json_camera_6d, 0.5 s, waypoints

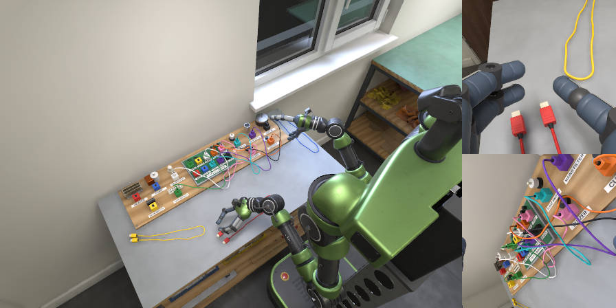R 235 -123 1308, -68 10 73, 65 54 53, 126, tips 0 -75 146, 12 74 146, -12 74 146. L -40 293 1173, -78 62 8, -37 -56 74, 24, tips 0 21 146, 12 -20 146, -12 -20 147. Base. Camera 1995, -2 -61 -79
{"right": {"position": [0.235, -0.123, 1.308], "rotation": [0.341, -0.833, 0.435, 0.650, 0.543, 0.531], "gripper": 0.126, "thumb": [0.000, -0.075, 0.146], "index": [0.012, 0.074, 0.146], "middle": [-0.012, 0.074, 0.146]}, "left": {"position": [-0.040, 0.293, 1.173], "rotation": [-0.501, -0.551, -0.667, -0.367, -0.563, 0.740], "gripper": 0.024, "thumb": [0.000, 0.021, 0.146], "index": [0.012, -0.020, 0.146], "middle": [-0.012, -0.020, 0.147]}, "base": [0.000, 0.000, 0.000]}

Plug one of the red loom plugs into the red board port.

{"right": {"position": [0.235, -0.123, 1.308], "rotation": [0.341, -0.833, 0.435, 0.650, 0.544, 0.531], "gripper": 0.126, "thumb": [0.000, -0.075, 0.145], "index": [0.012, 0.074, 0.146], "middle": [-0.012, 0.074, 0.146]}, "left": {"position": [-0.039, 0.332, 1.231], "rotation": [-0.502, -0.548, -0.669, -0.375, -0.559, 0.739], "gripper": 0.024, "thumb": [0.000, 0.021, 0.146], "index": [0.012, -0.021, 0.147], "middle": [-0.012, -0.020, 0.147]}, "base": [0.000, 0.000, 0.000]}
